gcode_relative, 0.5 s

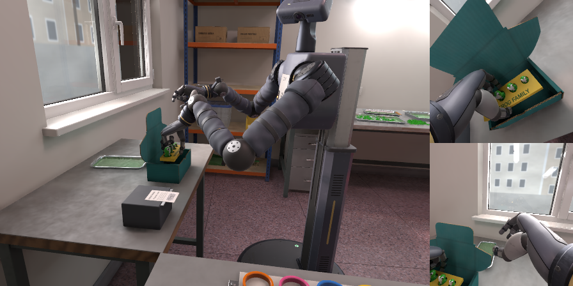R 551 -151 263, 55 56 -62, 81 -20 55, 19, tips 15 23 124, 16 70 126, 7 44 74, -10 40 66, -21 39 60. L 548 54 103, 1 1 -100, -99 13 -1, 34, tips 15 -13 125, 14 -78 125, 6 -46 63, -10 -42 56, -22 -42 51. Base. Camera 368 1098 467, 1 -95 -30, -100 -2 2

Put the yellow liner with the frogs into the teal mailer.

T1 G91 G1 X0.0 Y0.0 Z0.0 A0.0 B0.0 C0.0 S18.7
T2 G91 G1 X0.8 Y-7.4 Z-1.6 A0.0 B0.0 C0.0 S18.2
